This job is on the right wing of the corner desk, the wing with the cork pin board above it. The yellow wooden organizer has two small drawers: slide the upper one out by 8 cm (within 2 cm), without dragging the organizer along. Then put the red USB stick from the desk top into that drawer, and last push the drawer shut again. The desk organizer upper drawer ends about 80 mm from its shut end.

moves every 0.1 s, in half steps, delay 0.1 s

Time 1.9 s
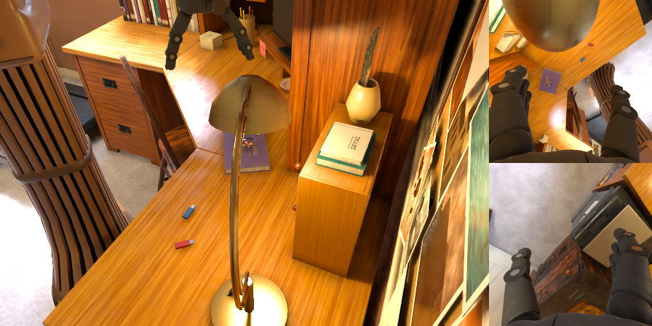C542 R324616288500600500594500533126t500425645i523574647m500574647r477574647e297585365 L477576411500600500406500467126t500576645i523426647m500426647r477426647e468512496

hold
Li500498499r500498499
Li500490495r500490495
Li500486493r500486493
Li500480489r500480489
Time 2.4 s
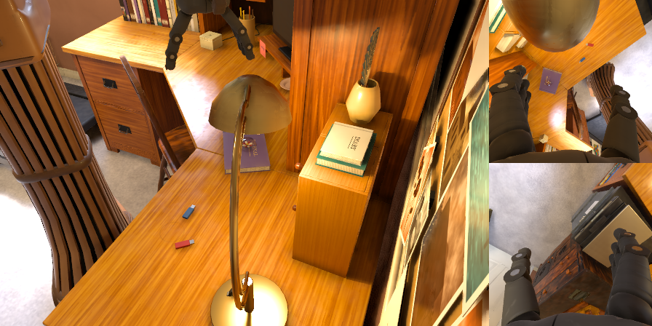C542 R324616288500600500594500533126t500425645i523574647m500574647r477574647e297585365 L477576411500600500406500467126t500576645i523424645m500426647r477424645e468512496

Li500485491r500485491
Li500487491r500487491
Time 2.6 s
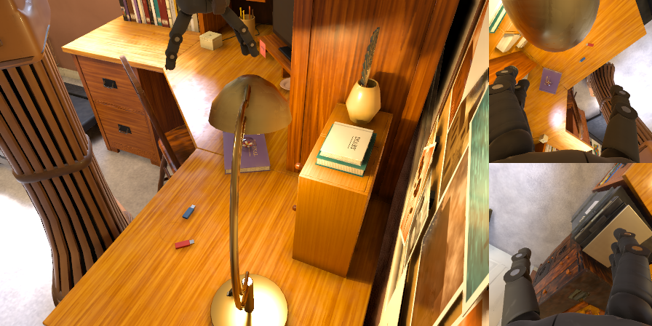C542 R324616288500600500594500533126t500425645i523574647m500574647r477574647e297585365 L477576411500600500406500467126t500576645i523413640m500426647r477413640e468512496

Li500491492r500491492
hold
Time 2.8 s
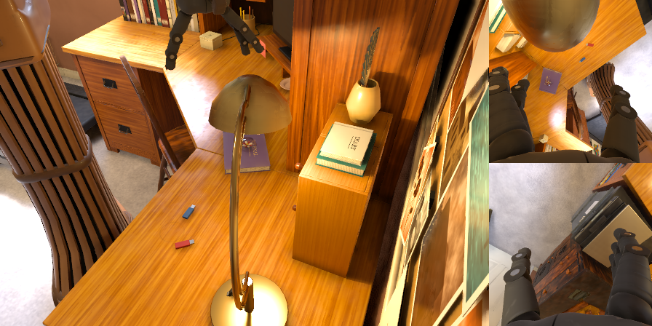C542 R324616288500600500594500533126t500425645i523574647m500574647r477574647e297585365 L477576411500600500406500467126t500576645i523404635m500426647r477404635e468512496

Lt500499500i500496497m500501500r500496497
L487508498500496500500t500491500m500509500
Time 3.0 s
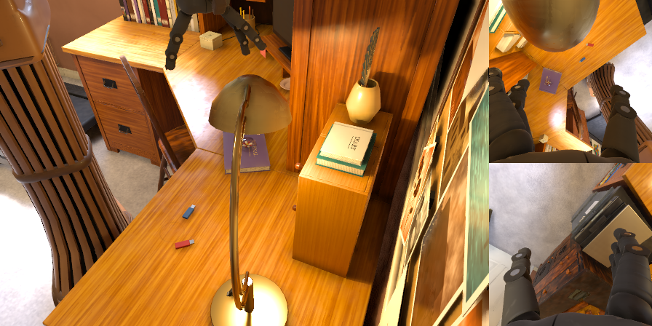C542 R324616288500600500594500533126t500425645i523574647m500574647r477574647e297585365 L477576411500600500406500467126t500576645i523400631m500426647r477400631e468512496

L467520496499492503500t500488500m500512500
L449534489497486507500t500489500m500511500
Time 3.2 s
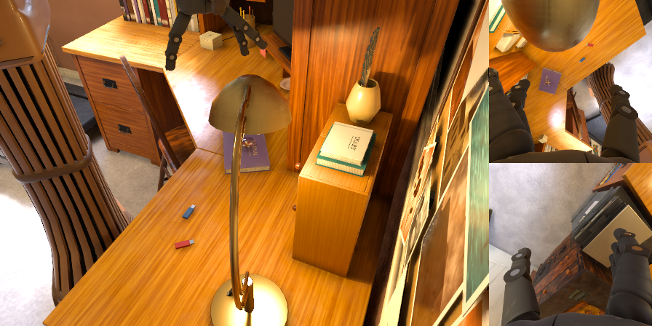C542 R324616288500600500594500533126t500425645i523574647m500574647r477574647e297585365 L476577411500600500406500466126t500574645i523397629m500429647r477397629e468512496

R498498501 L433548482494480510500t500491499m500511499
L427558479494476513500t500492500m500511500
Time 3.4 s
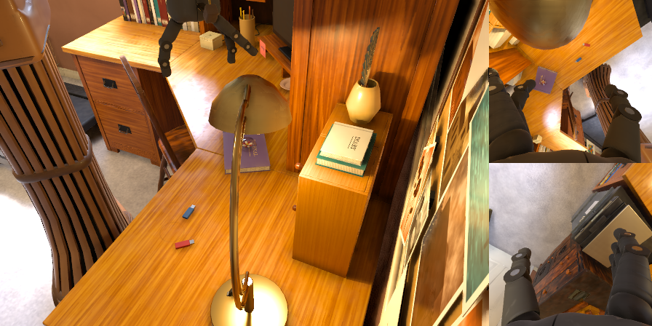C542 R324616288500600500594500533126t500425645i523574647m500574647r477574647e297585365 L471581410498600499408498461110t500565645i523397629m500437647r477397629e468512496

L425564475489474516500t500493500m500511500
L430564472486472520500t500494500m500512500
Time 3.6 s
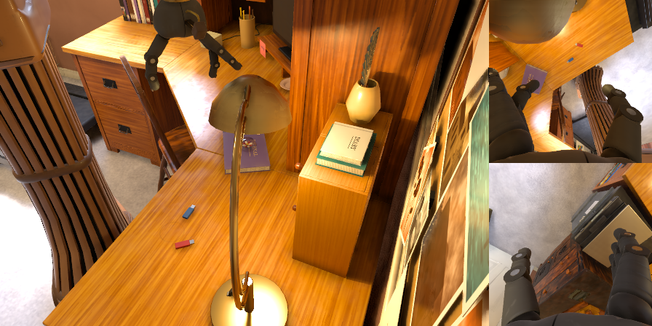C542 R324616288500600500594500533126t500425645i523574647m500574647r477574647e297585365 L463587408493600497412493453099t500561645i523397629m500444647r477397629e468511493

L436560471486472523500t500493499m500512496
L446556472486472523500t500493500m500512492
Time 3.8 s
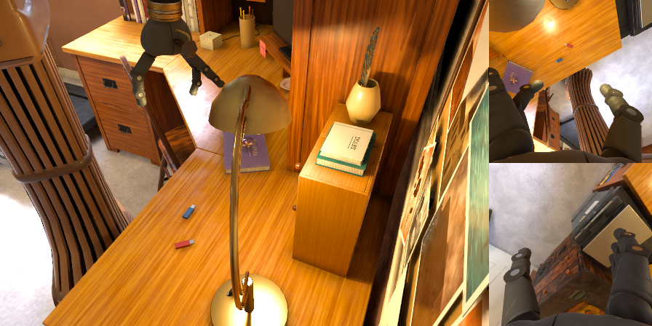C542 R323616288500600500594500533126t500425645i523574647m500574647r477574647e297585365 L454594404487599491418484445089t500557646i523397629m500450647r477397629e469513492

L451554473487472524500t500492500m500513485
L457550474487472524500t500491499m500512488
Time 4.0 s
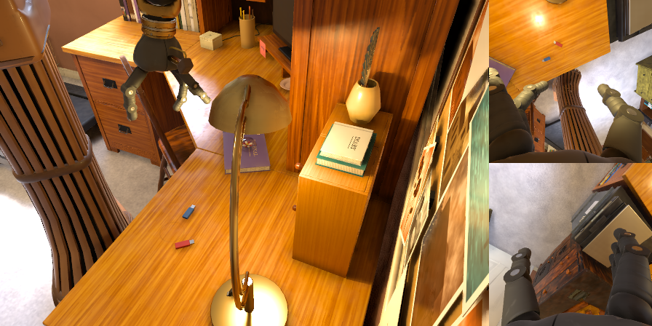C542 R324616288500600500594500533126t500425645i523574647m500574647r477574647e297585365 L448601401480597484426475438077t500554645i523397629m500459643r477397629e470514490

L464546475486472523500t500491496m500510492
L471544475486474523500t500490492m500509497
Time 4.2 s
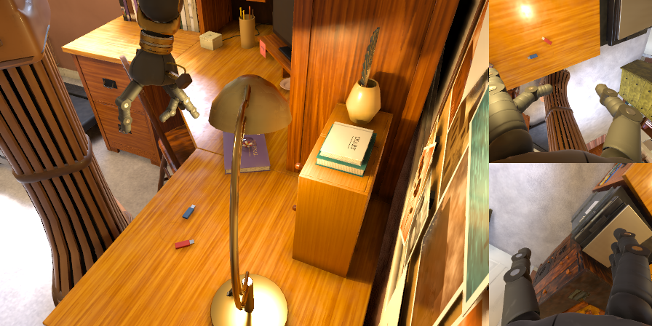C542 R324616288500600500594500533126t500425645i523574647m500574647r477574647e297585365 L444605399475594479433467433068t500551645i523397629m500466636r477397629e470516489

L479544477486474523500t500491489
L488540479485472521500t500487487
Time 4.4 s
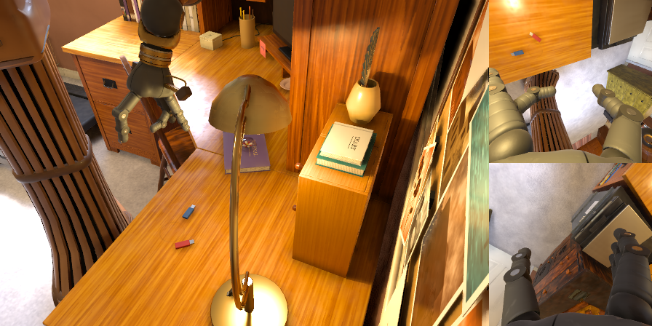C542 R324616288500600500594500533126t500425645i523574647m500574647r477574647e297585365 L439611396468590470447456428053t500543642i523397629m500472631r477397629e471518488

L494538482483470522500t500489490
L502536485482470520500t500491494m500501500
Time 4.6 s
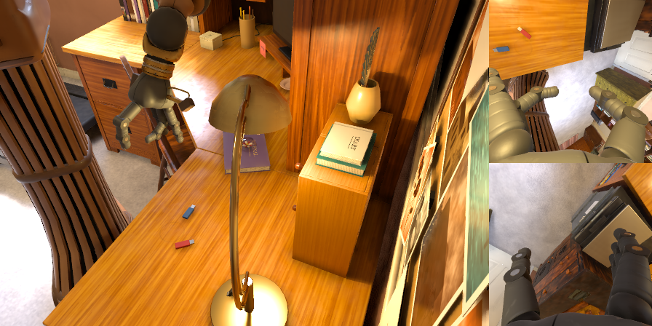C542 R324616288500600500594500533126t500425645i523574647m500574647r477574647e297585365 L438615394465586464455450426045t500538637i523397629m500475631r477397629e472522488

L509536488483470519500t500494498
L516532488484470516500t500501503
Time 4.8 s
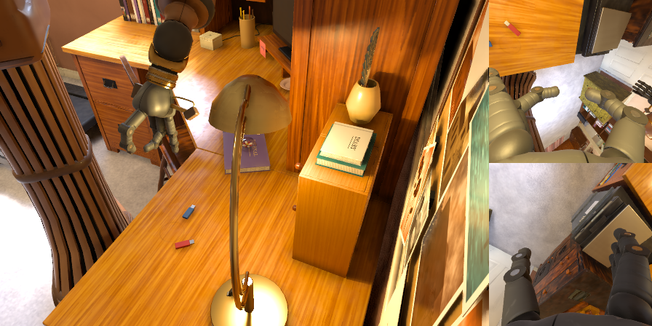C542 R324616288500600500594500533126t500425645i523574647m500574647r477574647e297585365 L438619391463580454468442425037t500531630i523397629m500476631r477397629e472531493

L522532489485470514500t500497501
L527530491485468514500t500497500e492542526
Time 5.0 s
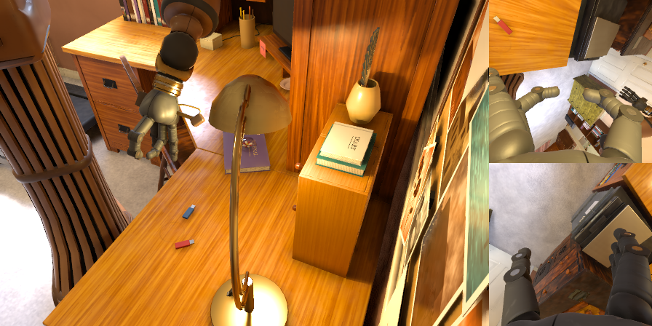C542 R324616288500600500594500533126t500425645i523574647m500574647r477574647e297585365 L440623390463573443484435426034t500528629i523397629m500477631r477397629e472537496

L534526494484468512500e494526517
L538524498483468510500e493526520
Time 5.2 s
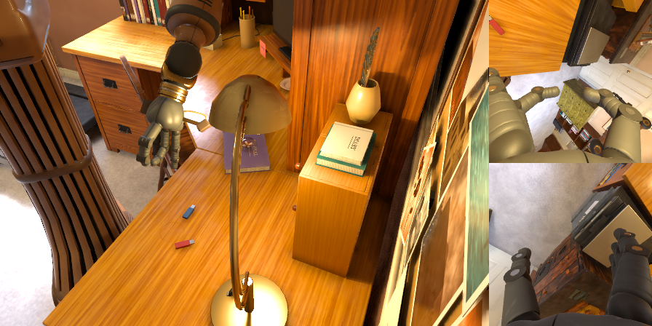C542 R324616288500600500594500533126t500425645i523574647m500574647r477574647e297585365 L443627388467568435497430429033t500527630i523397629m500477631r477397629e471542499

L545524501483466510500e487540529
L548522502484466507500e480552537
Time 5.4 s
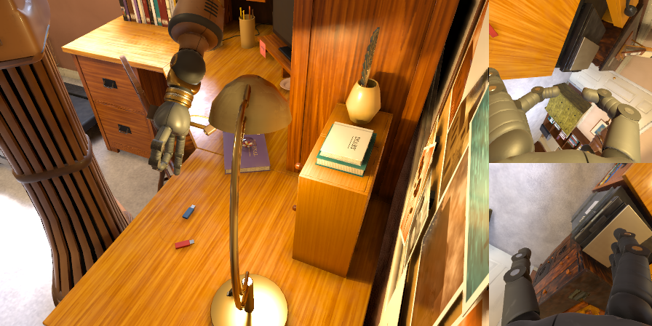C542 R324616288500600500594500533126t500425645i523574647m500574647r477574647e297585365 L447629388473562427508426434031t500525629i523397629m500477631r477397629e470545501

L549520504485466506500
L547516505484464507500
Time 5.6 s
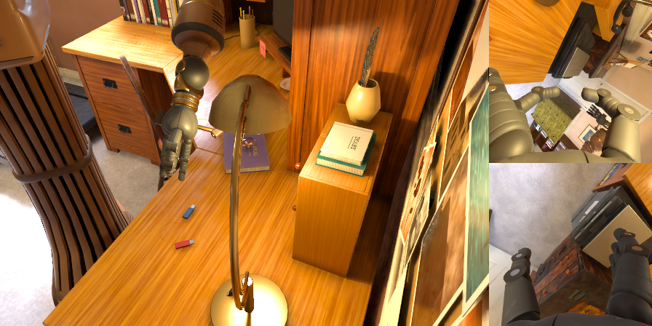C542 R324616288500600500594500533126t500425645i523574647m500574647r477574647e297585365 L453632388481557420519422440031t500525629i523397629m500477631r477397629e468551505

L550514505484464507500
L551512507485466506500
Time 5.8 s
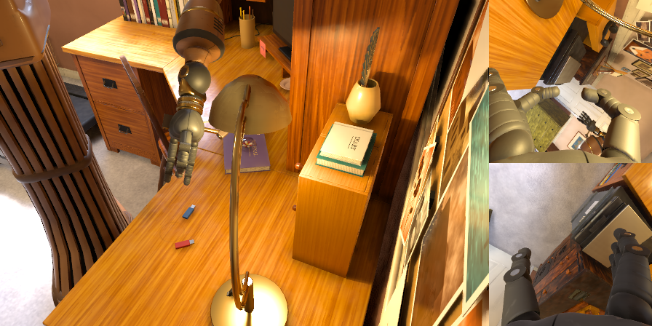C542 R324616288500600500594500533126t500425645i523574647m500574647r477574647e297585365 L458634388490551415529420448031t500525629i523397629m500477631r477397629e465557510

L552510509486466508500
L550510510485466509500
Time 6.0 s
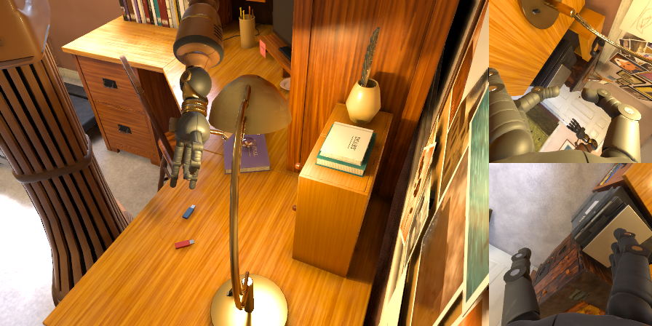C542 R324616288500600500594500533126t500425645i523574647m500574647r477574647e297585365 L464635388500546411537418457031t500525629i523397629m500477631r477397629e462563513

L550508510484466507500
L550508510485464506500
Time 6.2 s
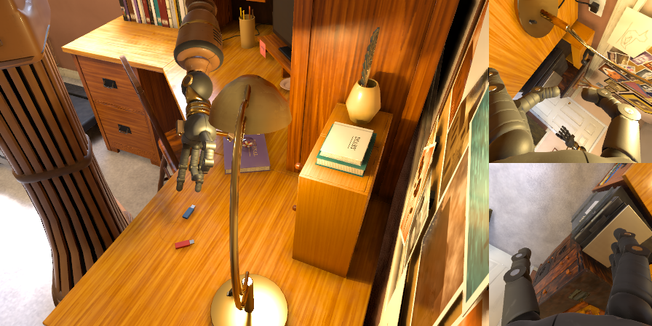C542 R324616288500600500594500533126t500425645i523574647m500574647r477574647e297585365 L470636389510541409545417467031t500525629i523397629m500477631r477397629e459568515

L548506511486464508500
L547506512485466509500
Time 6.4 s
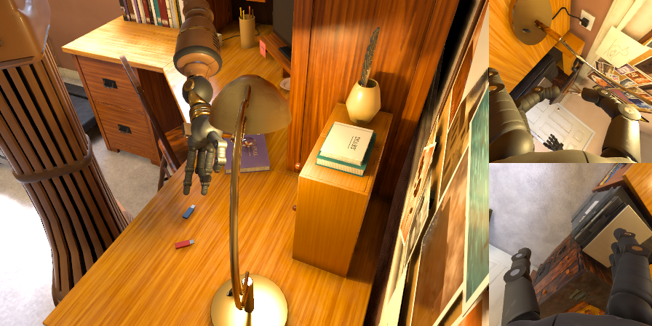C542 R324616288500600500594500533126t500425645i523574647m500574647r477574647e297585365 L476637390521536409551417479031t500525629i523397629m500477631r477397629e455574517

L547504512485466509500
L547504512485466509500
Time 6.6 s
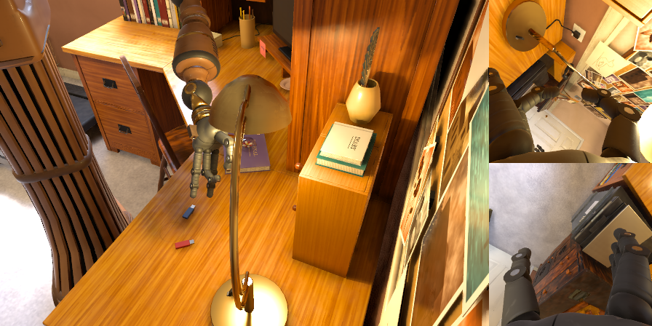C542 R324616288500600500594500533126t500425645i523574647m500574647r477574647e297585365 L481638391532532411556418490031t500525629i523397629m500477631r477397629e452578518

L547502512485466509500
L543502514483466510500
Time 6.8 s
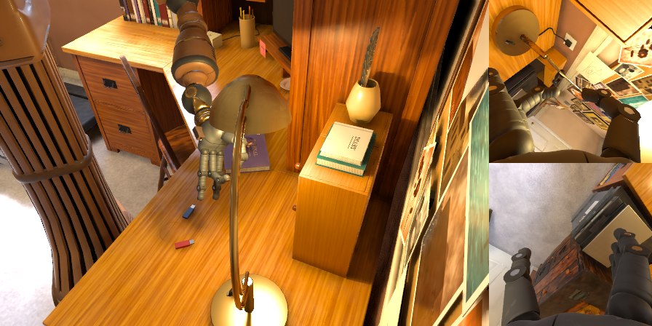C542 R324616288500600500594500533126t500425645i523574647m500574647r477574647e297585365 L487638393542529414560420502031t500525629i523397629m500477631r477397629e449583518

L541502515483466510500
L541502515484466512500
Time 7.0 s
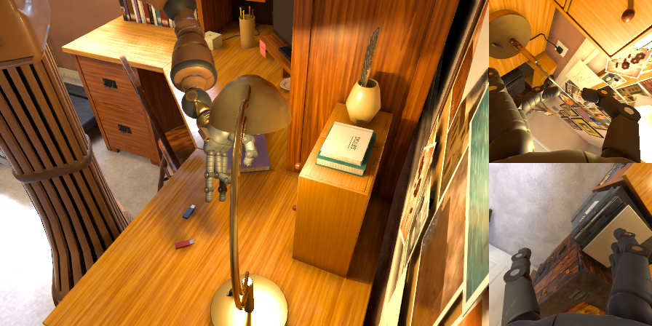C542 R324616288500600500594500533126t500425645i523574647m500574647r477574647e297585365 L492638394551525418562423515031t500525629i523397629m500477631r477397629e446587518

L541500515484466512500
L540500516483466510500
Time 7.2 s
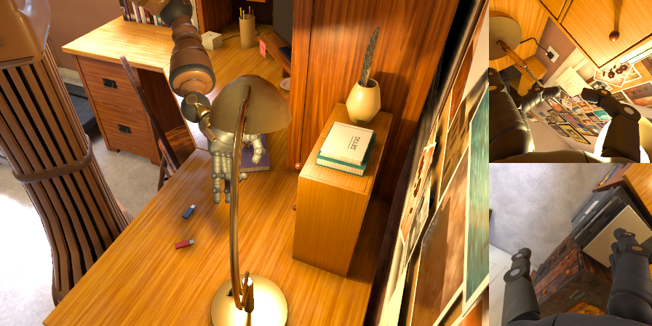C542 R324616288500600500594500533126t500425645i523574647m500574647r477574647e297585365 L497638396560523424563427528031t500525629i523397629m500477631r477397629e443591517

L537498515483468510500
L536498518483468510500
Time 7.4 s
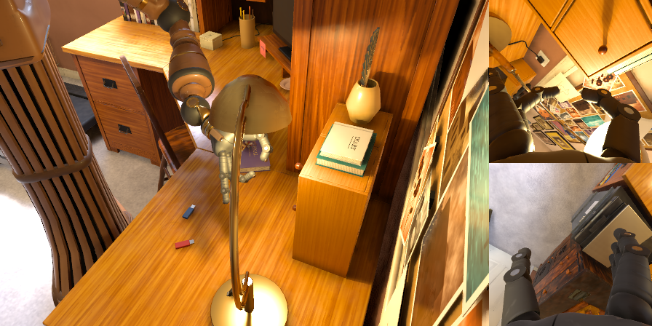C542 R324616288500600500594500533126t500425645i523574647m500574647r477574647e297585365 L502639398569521431561432540031t500525629i523397629m500477631r477397629e441594515

L536498521482466509500
L534496517482468509500
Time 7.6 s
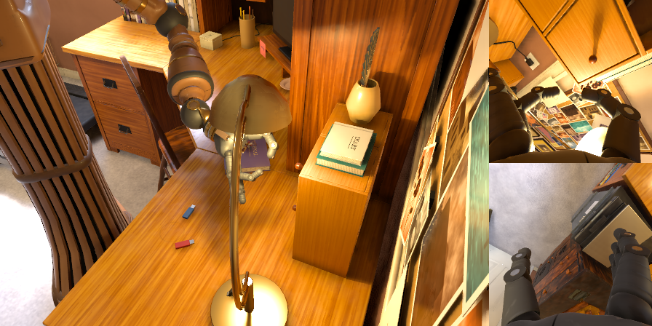C542 R324616288500600500594500533126t500425645i523574647m500574647r477574647e297585365 L506638400576519438558437552031t500525629i523397629m500477631r477397629e440597513

L531496517484472507500
L527496514487476505500
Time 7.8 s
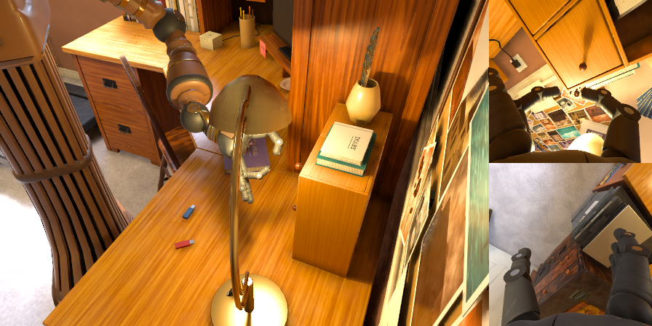C542 R324616288500600500594500533126t500425645i523574647m500574647r477574647e297585365 L510638402582518446553443563031t500525629i523397629m500477631r477397629e438600511

L521496511490482503500
L513498506495490503500
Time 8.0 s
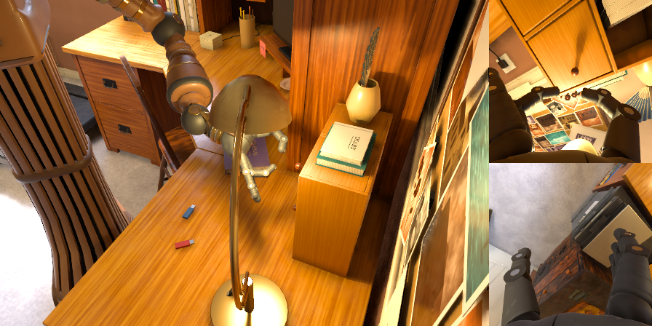C542 R324616288500600500594500533126t500425645i523574647m500574647r477574647e297585365 L512638403586517452550447569031t500525629i523397629m500477631r477397629e437602508

L507498503497496502500
L501498502
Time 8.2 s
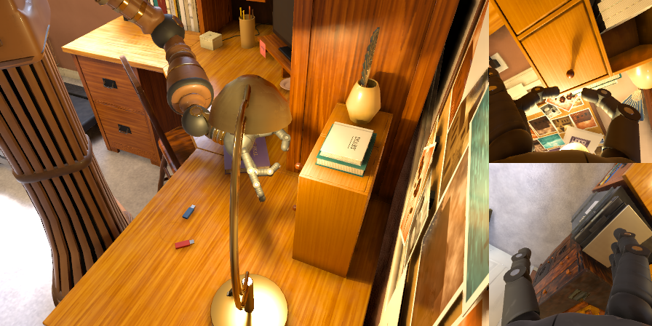C542 R324616288500600500594500533126t500425645i523574647m500574647r477574647e297585365 L514638404588517456546450573031t500525629i523397629m500477631r477397629e437602507

hold
hold
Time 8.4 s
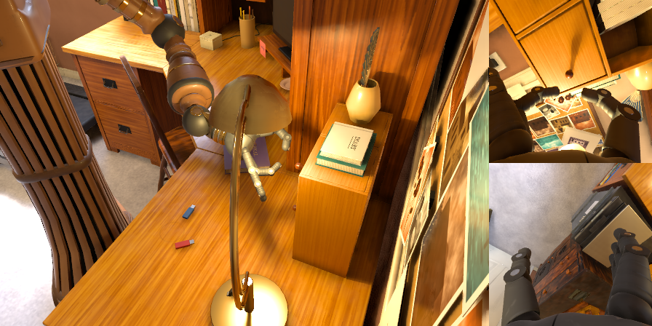C542 R324616288500600500594500533126t500425645i523574647m500574647r477574647e297585365 L515637404589517457546451574031t500525629i523397629m500477631r477397629e437602507

L508504498
L523510491
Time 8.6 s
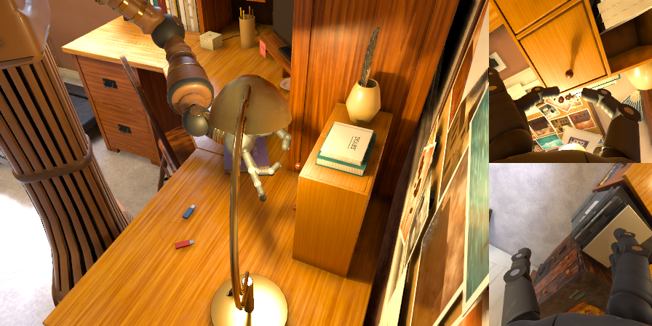C542 R324616288500600500594500533126t500425645i523574647m500574647r477574647e297585365 L515638404589517457546451574031t500525629i523397629m500477631r477397629e437602507

L535514484
L540514481
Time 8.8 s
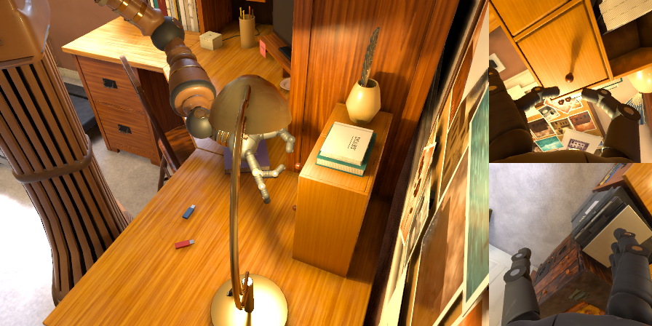C542 R323616288500600500594500533126t500425645i523574647m500574647r477574647e297585365 L518639403589517457546451574031t500525629i523397629m500477631r477397629e437603505

L536512483
L531508486
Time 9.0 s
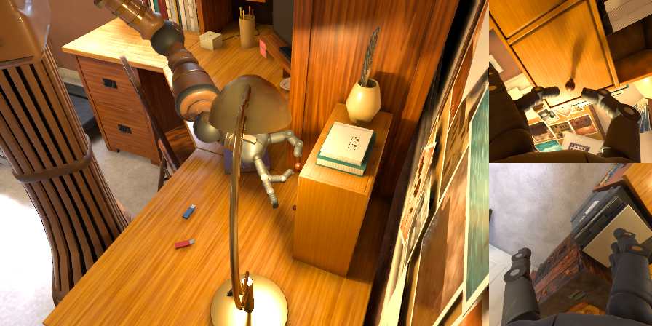C542 R324616288500600500594500533126t500425645i523574647m500574647r477574647e297585365 L523641401589517457546451574031t500525629i523397629m500477631r477397629e437605502

L521504492
hold
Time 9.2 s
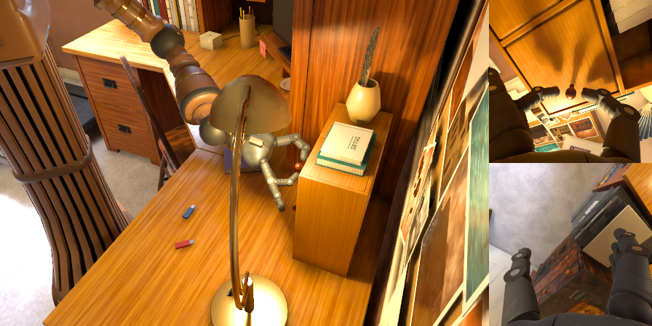C542 R324616288500600500594500533126t500425645i523574647m500574647r477574647e297585365 L526642399589517457546451574031t500525629i523397629m500477631r477397629e438606498

hold
hold
hold
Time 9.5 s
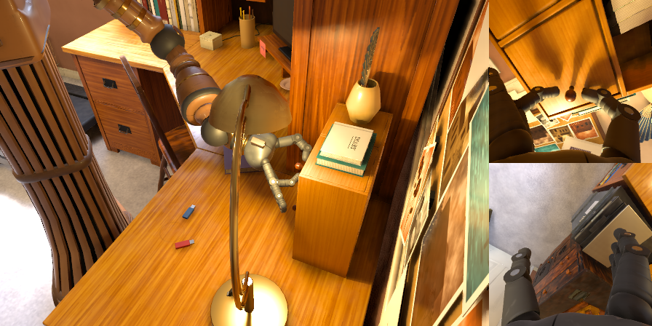C542 R324616288500600500594500533126t500425645i523574647m500574647r477574647e297585365 L526642399589517457546451574031t500525629i523397629m500477631r477397629e438606497

Lt500496500m500505500
hold
Lm500505500
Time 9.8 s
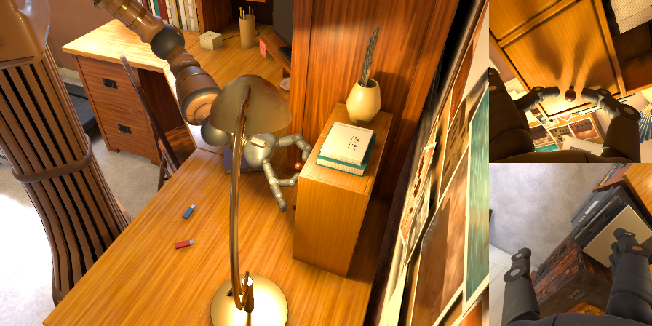C542 R324616288500600500594500533126t500425645i523574647m500574647r477574647e297585365 L526642399589517457546451574030t500525629i523397629m500477631r477397629e438606498

Lt500497500m500505500
Lt500497500m500505500
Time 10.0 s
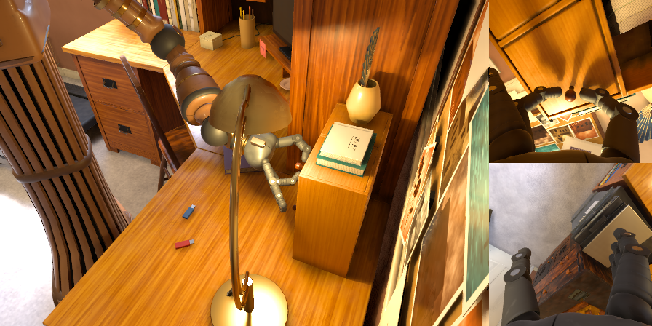C542 R324616288500600500594500533126t500425645i523574647m500574647r477574647e297585365 L526642399589517457546451574023t500522629i523397629m500481631r477397629e438606498

Lt500497500m500505500
Lt500496500m500505500
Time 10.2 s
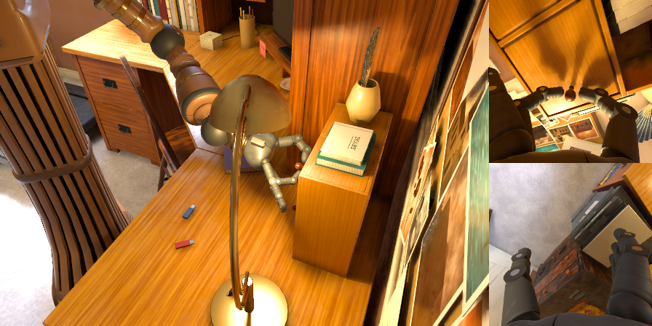C542 R324616288500600500594500533126t500425645i523574647m500574647r477574647e297585365 L526642399589517457546451574020t500521629i523397629m500484631r477397629e438606498

Lt500496500m500505500
Lt500496499m500505500
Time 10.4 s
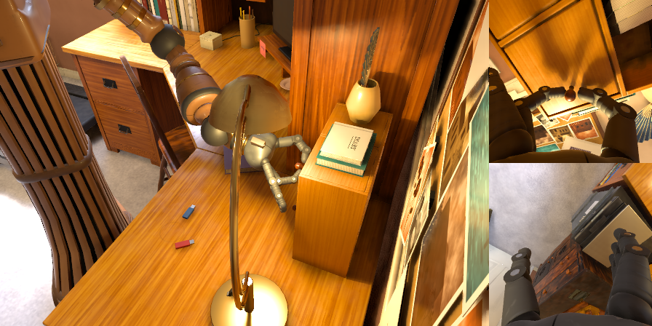C542 R324616288500600500594500533126t500425645i523574647m500574647r477574647e297585365 L526642399589517457546451574016t500520630i523397629m500486631r477397629e438606498

Lt500495499m500503500
Lt500495499m500500499
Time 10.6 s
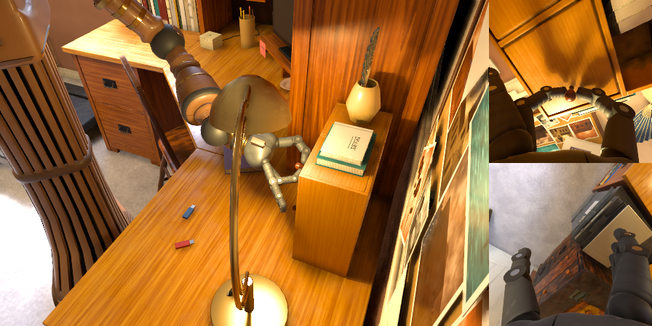C542 R324616288500600500594500533126t500425645i523574647m500574647r477574647e297585365 L526642399589517457546451574012t500518630i523397629m500488631r477397629e438606498

hold
Lt500500499m500503498
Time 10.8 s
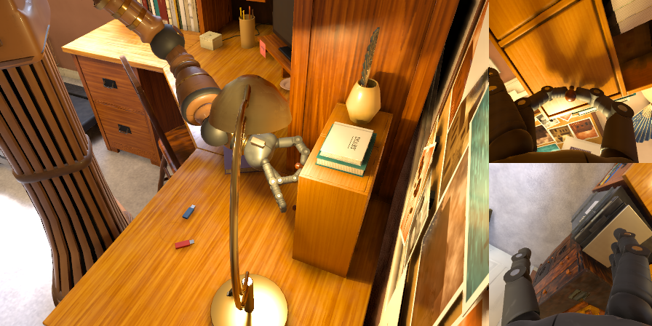C542 R324616288500600500594500533126t500425645i523574647m500574647r477574647e297585365 L526642399589517457546451574008t500514629i523397629m500489631r477397629e438606498

Lt500499498i500501501m500507497r500501501
Lt500498498i500505504m500510496r500505504
Lt500496498i500507506m500510496r500507506
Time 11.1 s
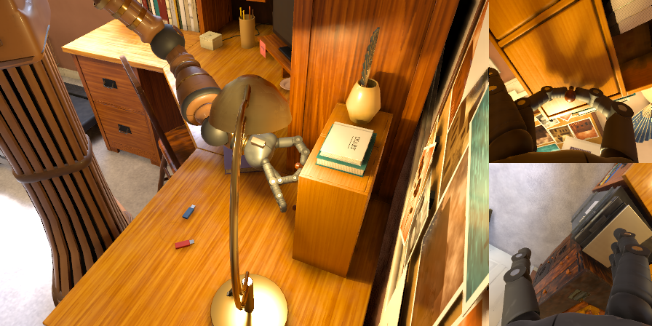C542 R324616288500600500594500533126t500425645i523574647m500574647r477574647e297585365 L526642399588517457546451574007t500514629i523397629m500489631r477397629e438606498

L497498502
L488498507t500496498i500506505r500506505
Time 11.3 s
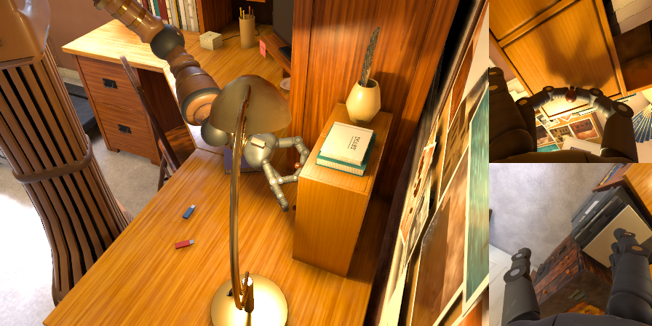C542 R324616288500600500594500533126t500425645i523574647m500574647r477574647e297585365 L526642399589517457546451574005t500514628i523402633m500491630r477402633e438606497

L478498513i500506505r500506505
L469496518i500507505r500507505
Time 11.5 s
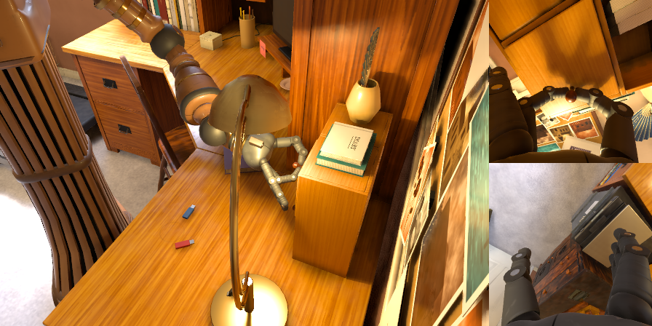C542 R324616288500600500594500533126t500425645i523574647m500574647r477574647e297585365 L525642400589517457546451574004t500514628i523405636m500492631r477405636e438606498

L459498522t500496498
L454498525
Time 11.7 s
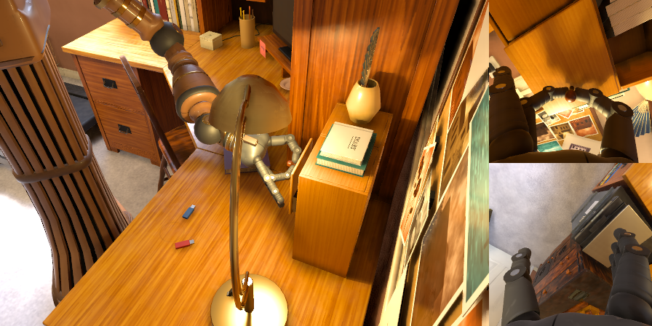C542 R324616288500600500594500533126t500425645i523574647m500574647r477574647e297585365 L521642402588517457546451574004t500513628i523409639m500491631r477409639e437605501

L451498527i500503502r500503502
L452498524
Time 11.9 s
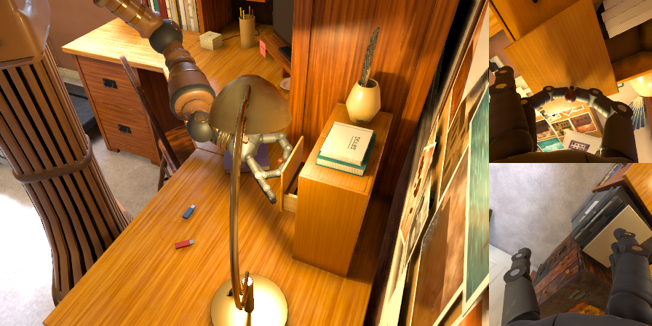C542 R324616288500600500594500533126t500425645i523574647m500574647r477574647e297585365 L516642404588518457546451574004t500513628i523411640m500491631r477411640e436605505

L458498523
L466498518
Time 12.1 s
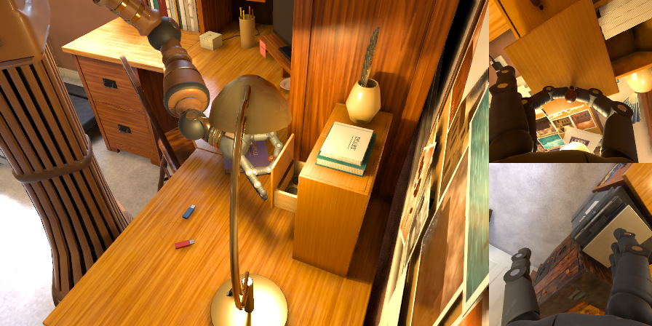C542 R324616288500600500594500533126t500425645i523574647m500574647r477574647e297585365 L511642407588517457546451574004t500513628i523412641m500491631r477412641e434604509

L476498514
hold
